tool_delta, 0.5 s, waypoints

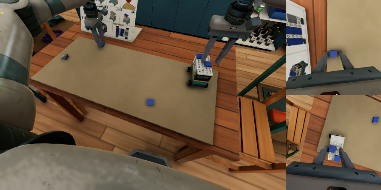R 295 364 420, 0 100 0, -99 0 17, 50. L -273 486 724, 1 100 0, -19 0 -98, 50. Base. Camera 515, 0 84 54, 100 0 0

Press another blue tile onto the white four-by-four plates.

R636558517500499500500 L500500502500500500460 B500500500
